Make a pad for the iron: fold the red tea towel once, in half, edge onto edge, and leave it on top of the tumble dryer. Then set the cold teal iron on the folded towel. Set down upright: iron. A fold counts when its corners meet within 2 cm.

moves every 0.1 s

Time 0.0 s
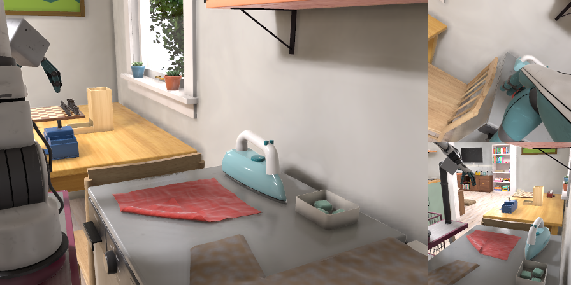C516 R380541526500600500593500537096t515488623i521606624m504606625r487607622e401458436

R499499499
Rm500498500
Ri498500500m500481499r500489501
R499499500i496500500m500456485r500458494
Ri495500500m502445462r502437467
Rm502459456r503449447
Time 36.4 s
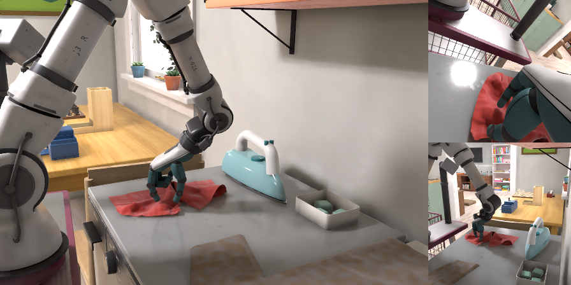C516 R474599479499600500400499509018t515523624i515570625m507543574r490540566e462471443

R499504498
R500510497
R500512496
R500509497e504504506
Re501502505
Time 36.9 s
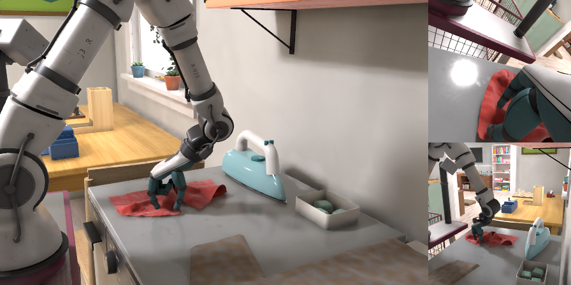C516 R474604478499600501400499509018t515523624i515570625m507543574r490540566e465473444

hold
R499499500
hold
hold
R499501500
R499503500
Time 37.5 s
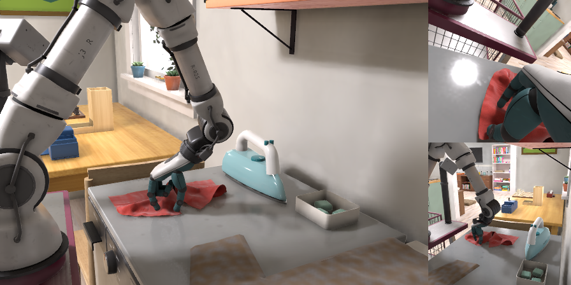C516 R474605478499600500400499509018t515523624i515570625m507543574r490540566e465473445

R499505500
R499499500
hold
hold
hold
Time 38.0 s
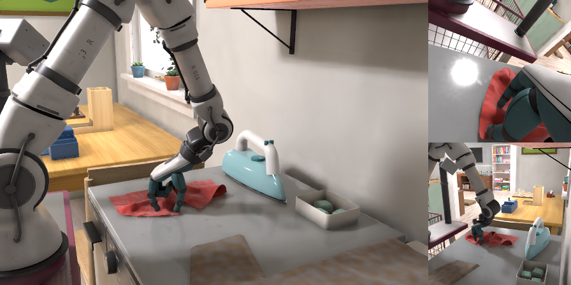C516 R474605478499600500400499509018t515523624i515570625m507543574r490540566e465474445

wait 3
R499501500
R499502500499500499500
hold
R499502500500500500500
hold
Rt501500500
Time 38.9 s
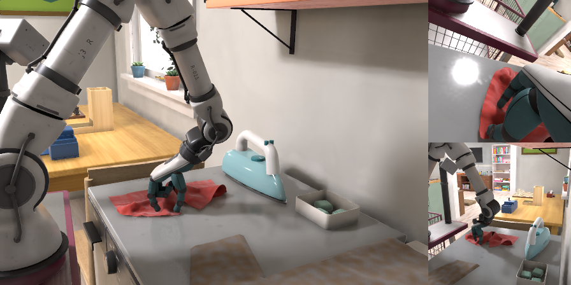C516 R474605478500600500400500509018t515524624i515570625m507543574r490540566e465474445

Rt500504500i500496500
R498501501500500500500
R496501501
R495502500t500504500i500495500
R495502500t500504500
R495502500500500500500i500496500
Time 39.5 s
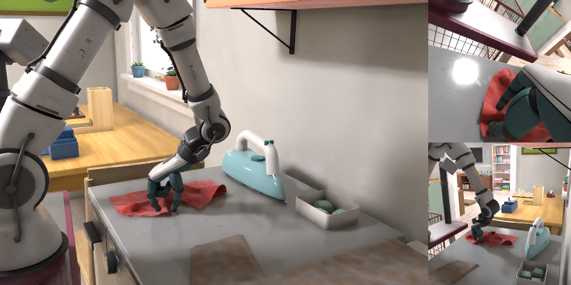C516 R473605478500600500400500509010t514528624i515564625m507543574r490540566e464473445

R495502500t501505500i501496500
R495502500i501496500
R495502500t501505500i501496500
R495502500t500505500i500497500
R495502500t500505500i500497501
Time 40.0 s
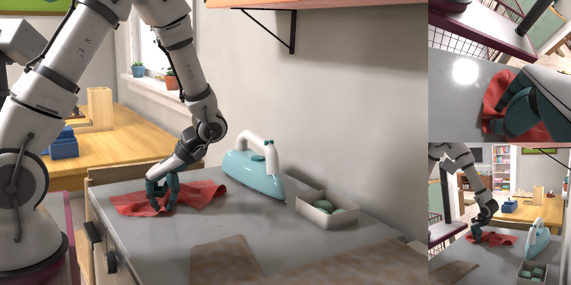C516 R472605478501600500400501510003t514532625i516558625m507543574r490540566e463473445

R495502501t501505500i500497501
R495502501t501506500i501496501
R495502500t501506500i501495500
R495503500t500506500i500495499
Rt500507499i500494498
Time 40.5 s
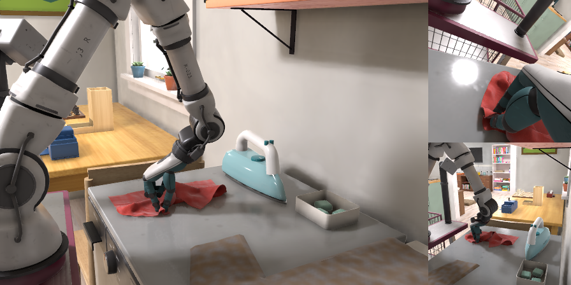C516 R470605478501600500400501510000t514537626i517552626m507543574r490540566e463472445

Rt501511497i501490497
Rt503528488i505474488m500500497r500500497
R497502501t506542477i509461475
R495495501500503501500t507547472i510458470m500500497r500500497
R493487502500506501500t507547472m500500497r500500497
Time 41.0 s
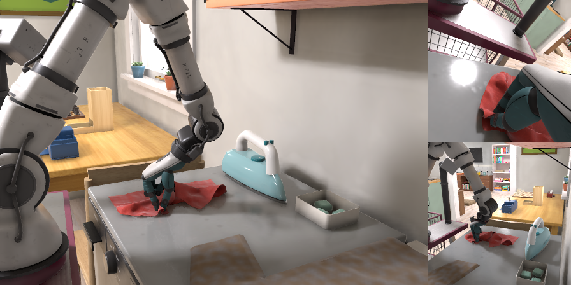C516 R469605479501600500401501511000t515538625i517551625m507543571r490540563e462472445

R490481503500509500500m500500497r500500497
R488480505500510500500m500500497r500500497
R486483506500511500500m500500497r500500497
R485486506500511500500m500500497
R484489507500511500500m500500497r500501497
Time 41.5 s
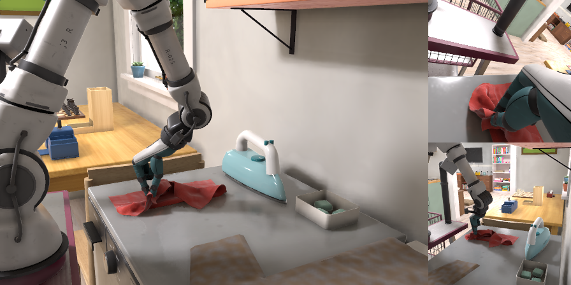C516 R464596481501600500404501529000t515539625i517552626m507543566r490540559e453466440

R484492507500511500500m500500497
R483494507500511500500m500501498
R482497507500511500500r500501499
R482500507500511500500m500501499
R482503507501510500500m500501499r500501499
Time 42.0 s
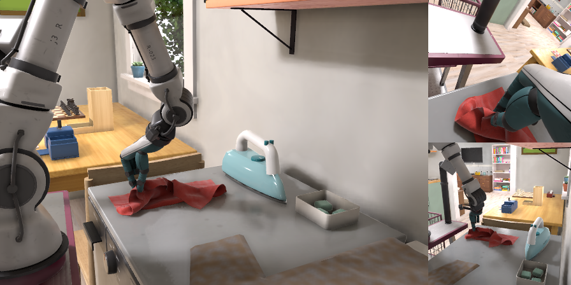C516 R454595485501600499413501549000t515539625i517552626m507545563r490542556e447463437

R482505507501509500500r499501499
R485507506500508500500
R490505504500506500500
hold
hold
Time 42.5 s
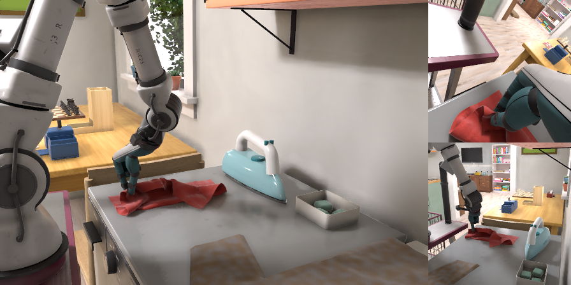C516 R450597487501600500418501557000t515539625i517552626m507545563r489543555e446463438

hold
R494504502
R489509505
R488512505
R491512504t507545473i510457470
R495507502t505533483i507468481m500499503r501499503
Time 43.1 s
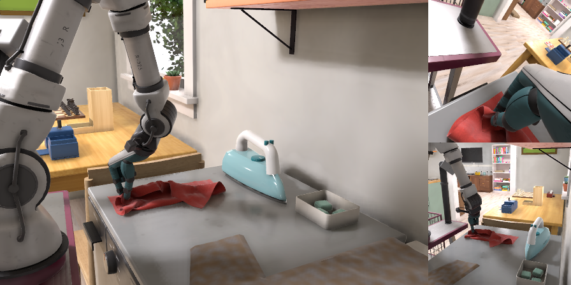C516 R446602489501600500418501557000t515539625i517552626m507545563r489543555e449465441

Rt502508495i502494495m500498507r501497506
R499499500500500500500t501490499i499514500m500499507r500498506
Rt500486500i498516500m500500506r500499506
Rt500484501i497517500r500500506
Rt500492500i499507500m500500502r500500504
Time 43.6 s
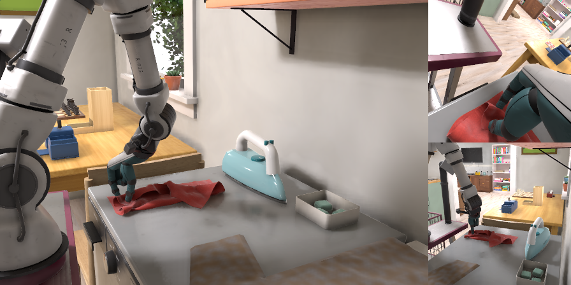C516 R445603489500600500418500557013t515527624i515567625m507544571r490540564e450465442

Rt500499500i500501500m500500502
hold
Rm499500502
Ri500499500
Rm500500501
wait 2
R497498501501500502500
R495497503503500504500
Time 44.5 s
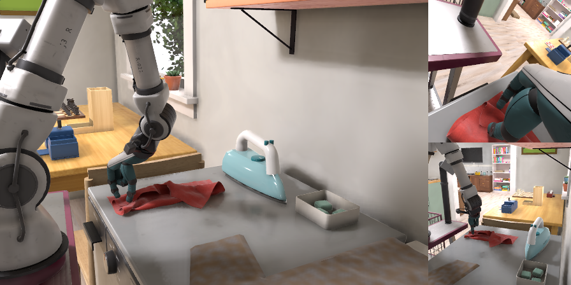C516 R445603489500600500418500557014t515526624i515568625m507544574r490540566e450465442

R494496504503500504500
R493496504503500504500
R493497504503500505500
R493497504504500505500e506503504
R493497505504500505500t501508498i501493498m500500499r500500499
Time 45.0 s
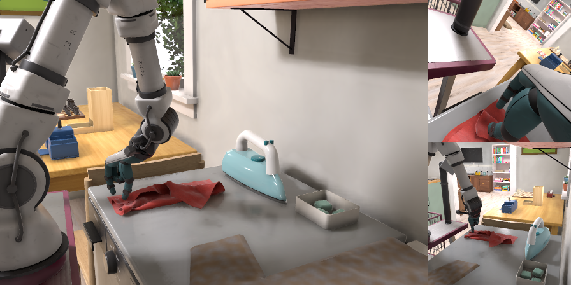C516 R442602492491599506418489556014t515526624i515568625m507544574r490540566e453467442

R492498505503500505500t500502500i500498500m499500500r500499500
R492499505503500505500t501510498i501491498m500500499r500500499
R491500505503500505500t501517494i502483494m500500497r500500497
R490501506503500504500t500503500i500497500m500500501r500501500
R489501507503500504500t499491503i498508503r500500502
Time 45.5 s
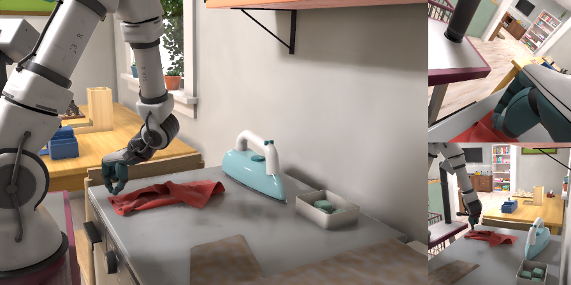C516 R438602495483598511419479556000t516540621i517554622m506543572r490540564e457469444

R487502508t499488504i498512504
R488503508
R491502505
hold
hold
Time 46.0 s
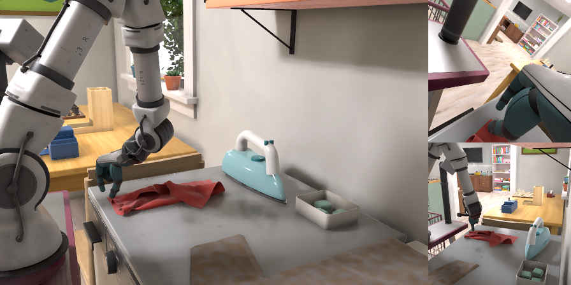C516 R433603498481597513420477555010t515529625i515565626m506544575r490540566e459471447

hold
R502489500500502500500t500498500i500502500
R505479499500504500500
R511471497501507500500i500502500
R518471495501509500500
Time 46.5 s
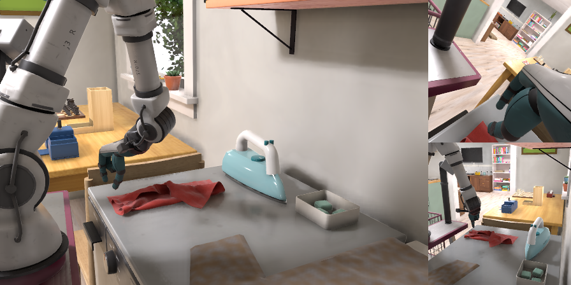C516 R437594497481597515424476561013t515527625i515567626m506544575r490540566e453466441

R526479493501512501500
R532491492500514501500
R535497491500515501500
R536498490501515500500
R536499490501515500500
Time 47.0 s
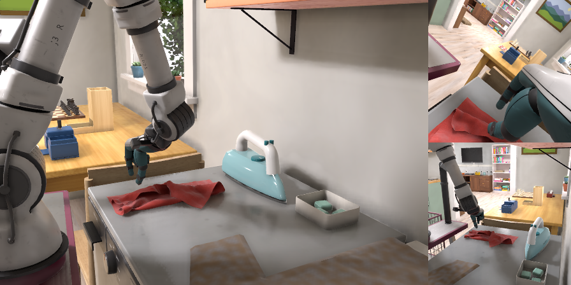C516 R453591493484597520440474576013t515527625i515567626m506544575r490540566e450463433

R533499491501514500500
R528499492501512501500
R520499494501509500500
R511499497
hold
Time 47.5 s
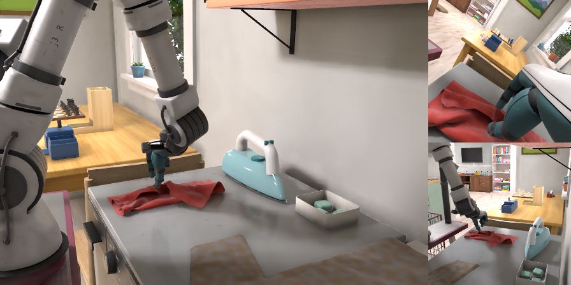C516 R466591490487596524455473585013t515527625i515567626m506544575r490540566e454464430

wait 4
R498499501
hold
hold
hold
R497501500503500502500t500498500i500502500
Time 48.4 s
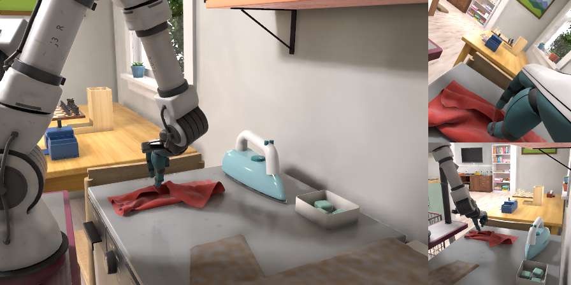C516 R466591490487596525455472585013t515527625i515567626m506544575r490540566e453464430

R495503500507499504500
R494505500510499505500t500498500
R494505500511499506500
R493506500512498507500
R493507500512498507500
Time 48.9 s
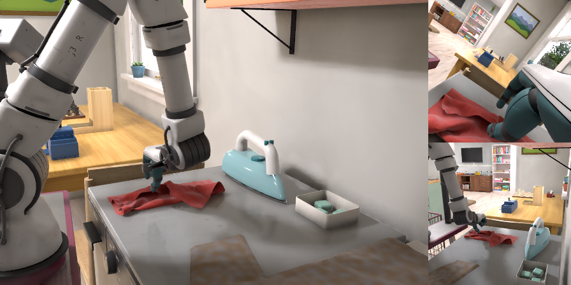C516 R463594490477588541457453577016t515525625i515569626m506544575r490540566e466470430

R494506501511498506500
R495505501508499505500
R494506500506499504500e533521473
R494506501505499503500e541528446
R496509503504499502500e546539433
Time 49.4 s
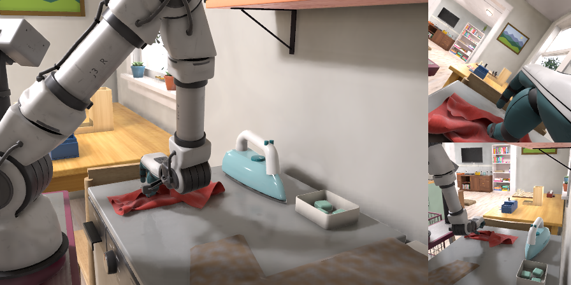C516 R460597491469580552460440569016t515525625i515569626m506544575r490540566e484482419

R496510507502500501500e540542442
R495506509e527533462
R493501511e516522478
R492499511e512517487
R493499509t500506500i500495500e511516488
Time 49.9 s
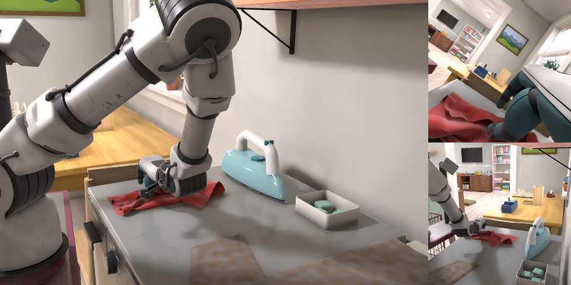C516 R457600496469579552460439568016t515525625i515569626m506544575r490540566e497497401

R495499507e509514490
R497500505t500506500i500494500e507511493
R498500502t500505500i500494500
R499500500t500505500i500494500
R499500498t500505500i500494500
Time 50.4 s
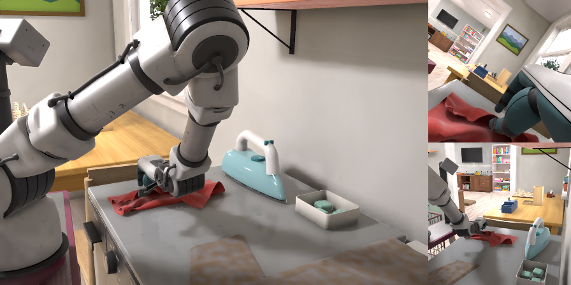C516 R456600497469579552460439568002t515534625i516559626m506543574r490540566e499501398

R500500498t500505500i501494500
R500500498t500505500i501494500
R501500499t500506500i501494500
R500500498t500506500i501494499
R500501498t500507499i501493498
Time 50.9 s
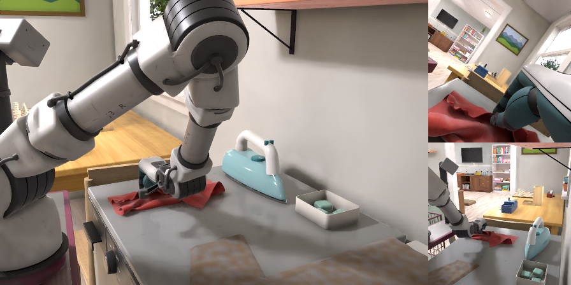C516 R457601496469579552460439568000t515539626i517553626m506543574r490540566e499501397

Rt500508499
R500500500t501508497i501493497
Rt502524489i504476489m500500498r500500498
R499499500t505538478i508461477m500500497r500500497
Rt507544472i510455470m500500497
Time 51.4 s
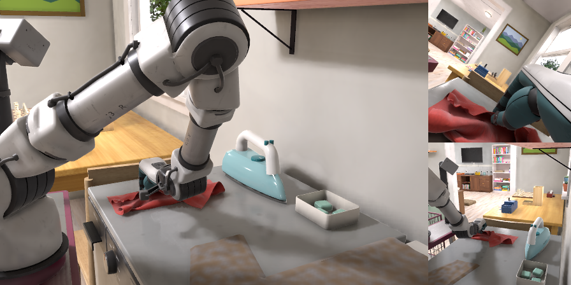C516 R457601496469579552460439568000t515541625i517553626m506544572r490540564e499501397

Rm500500497r500500497
Rm500500497r500500497
Rt507543473m500500497
Rm500500497r500500497
Rm500500497
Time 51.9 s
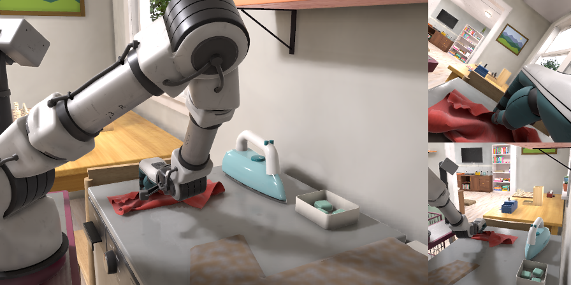C516 R457601496469579552460439568000t514543624i516554626m506544568r490540560e499501397

Rm500500497r500501497
Rm500500497r500501497
Rm500500497
Rm500501498r500501498
hold
Rm500501499r500502499
hold
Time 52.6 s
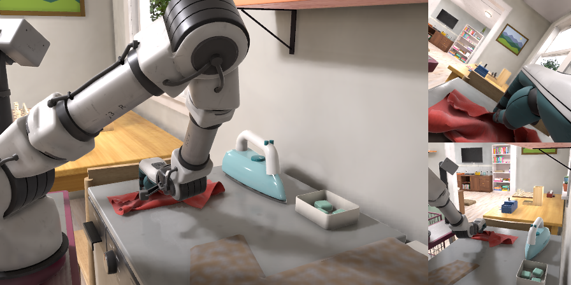C516 R457601496469579552460439568000t513545623i516554626m506545563r490543555e499501397

hold
Rt508539475
hold
R498497501497500498500
R497494503493500496500
R495491504489501493500
R494489505486501491500
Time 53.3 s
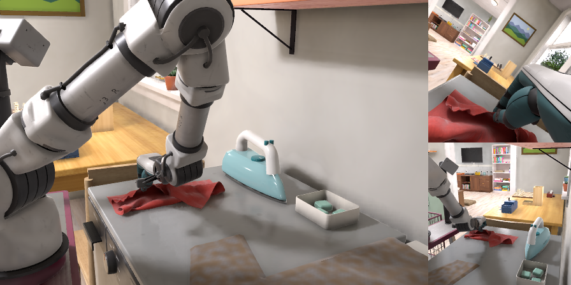C516 R457599496475587543457450575000t513545623i516554626m506545563r490544555e494493401

R494490506484501491500
R494491507483501490500
R494494507484501490500
R493496507483501490500
R492497507483501491500
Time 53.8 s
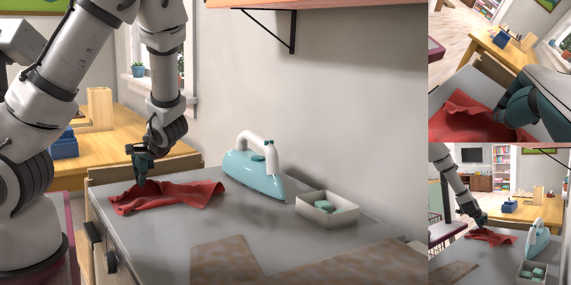C516 R455597498491598515452482586000t513546623i516554626m506545563r490544555e472473416

R493497508483501491500
R493499508483501490500
R493501508483501490500
R493502507483501491500
R493503507483501491500
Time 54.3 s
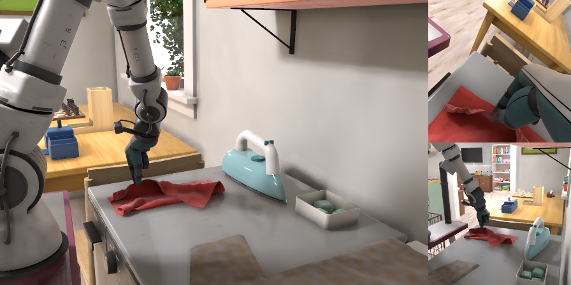C516 R452598501507599486453516587000t513546623i516555626m506545563r490544555e451464434

R492504507483501491500e470498533
R492505507483501491500e474501533
R493507505483500491500e476504534
R493508505483500490500
R494507504486500491500
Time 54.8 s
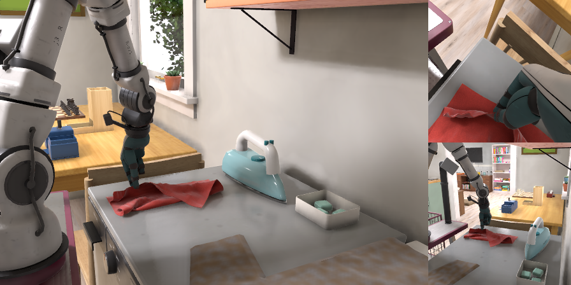C516 R450601503522588458459548578000t513547623i516555626m506545563r490544555e437465451

R495506504489500493500
R497504502493500495500
R498501501497500498500
hold
hold
hold
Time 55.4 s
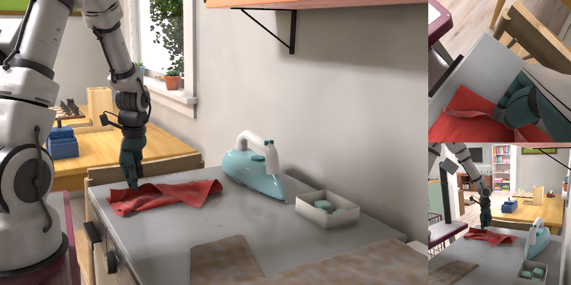C516 R449603504526583450462556573000t513547623i516555626m506545563r490544555e433467459

hold
R499499498
Ri510454469
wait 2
R499498501i509456472
R498497502t507529483i508462478m500500502r500499502
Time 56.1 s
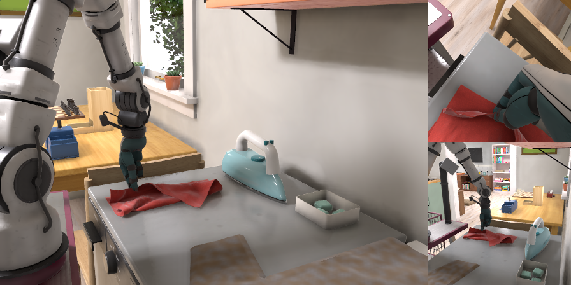C516 R449603503526583450462556573000t513547623i516555627m506545563r490544555e433466458

R497497503t504506496i502485493m500499506r500499505
R497497503t502486501i499506498m500497509r500496507
R497497503t503482502i499512499m500499508r500498508
R498496503t504480502i499513499m500499504
R498488503503500501500t501489501i499509501m500500502
